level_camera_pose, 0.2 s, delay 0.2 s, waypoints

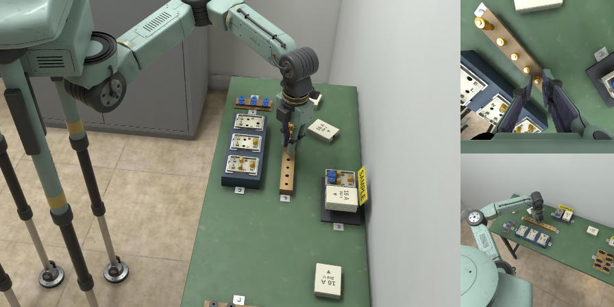R 161 940 1009, 0 100 0, 67 0 -74, 18. Base. Camera 993, 0 70 72, 100 -1 0
R540735502500600500567500426018 B500500500

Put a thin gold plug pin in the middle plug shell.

R540735502500600500567500426007
